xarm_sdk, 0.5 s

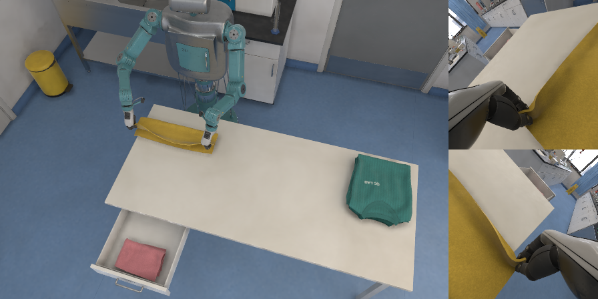R 565 -234 878, -24 -3 -97, 96 14 -24, 0, tips 14 43 123, 22 52 126, 5 44 122. L 565 226 878, -24 3 -97, -96 13 24, 0, tips 15 -39 125, 21 -50 126, 4 -49 125. Base. Camera 1607 699 2678, -49 -18 -85, -30 95 -3
right.set_servo_cartesian([565.2, -234.4, 877.6, -165.9, -0.1, 98.4])
right.set_gripper_position(0)
right.move_thumb(14.4, 43.3, 123.0)
right.move_index(22.2, 51.5, 126.0)
right.move_middle(4.6, 44.2, 121.7)
left.set_servo_cartesian([565.1, 226.3, 878.2, 166.1, -0.1, -97.8])
left.set_gripper_position(0)
left.move_thumb(14.6, -38.8, 125.2)
left.move_index(21.4, -50.0, 125.6)
left.move_middle(4.0, -48.6, 124.6)
base.move(0.0, 0.0, 0.0)

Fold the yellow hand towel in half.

right.set_servo_cartesian([563.8, -233.8, 866.5, -165.0, -0.2, 98.3])
right.set_gripper_position(4)
right.move_thumb(19.7, 73.7, 106.2)
right.move_index(17.9, 25.7, 112.5)
right.move_middle(4.9, 40.3, 119.4)
left.set_servo_cartesian([563.5, 225.8, 867.1, 164.7, 0.2, -97.7])
left.move_thumb(20.0, -76.9, 105.5)
left.move_index(18.3, -25.6, 112.7)
left.move_middle(5.1, -38.7, 118.6)
